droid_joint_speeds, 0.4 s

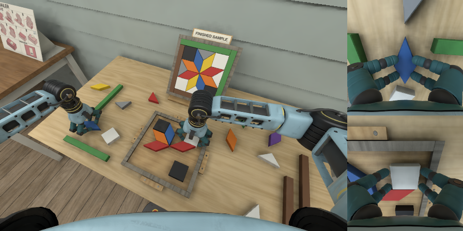R joints 64 34 -85 111 -114 88 10, 390 -78 22, 0 0 -100, -40 -92 0, 57, tips 19 -37 120, 19 37 122, -19 36 122, -19 -37 122. L joints 46 66 -60 95 -108 81 3, 459 372 7, 0 0 -100, 92 -39 0, 21, tips 19 19 109, 19 -19 109, -19 -18 110, -19 18 110. Torso joints 699. Base. Head 0 55. Camera 125 1 568, 57 0 -82, 0 -100 0

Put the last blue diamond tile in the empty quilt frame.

[0.06, 0.33, 0.07, 0.21, 0.12, 0.01, -0.30, 0.46, 0.000, -0.006, 0.003, 0.000, 0.004, -0.002, 0.000, 0.005, -0.003, 0.000, -0.003, -0.003, 0.03, 0.02, 0.02, 0.04, 0.02, 0.05, 0.02, 0.94, 0.000, -0.005, -0.002, 0.000, 0.005, -0.002, 0.000, 0.008, -0.004, 0.000, -0.006, -0.002, 0.000, 0.000, 0.000, 0.000, 0.00, 0.00]
